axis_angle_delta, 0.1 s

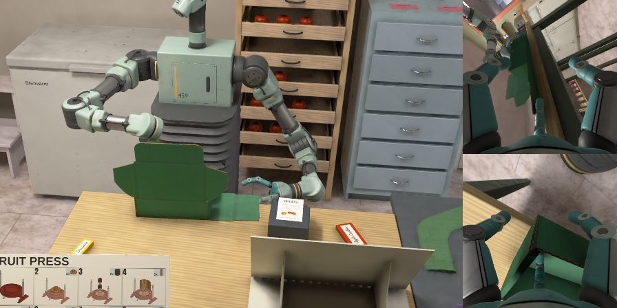R 492 -97 816, 5 -5 -100, 0 100 -5, 104, tips 0 -60 147, 51 30 147, -52 30 146. L 405 236 753, 38 -93 1, 0 -1 -100, 104, tips 0 60 147, 52 -30 147, -52 -30 147. Base. Camera 2087 317 1938, -85 -7 -51, -10 100 2

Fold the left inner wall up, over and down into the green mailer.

right position: -0.5 -0.3 -1.4; rotation: -0.48 0.87 0.03 4.2; gripper: 8.9; thumb: 0.0 0.0 0.0; index: 0.0 0.0 0.0; middle: 1.4 -0.7 0.2
left position: 1.4 -0.1 3.8; rotation: 0.52 -0.32 0.79 0.6; gripper: 10.4; thumb: 0.0 0.0 0.0; index: 0.0 -0.1 0.0; middle: 0.0 -0.1 0.0
base: 0.0 0.0 0.0
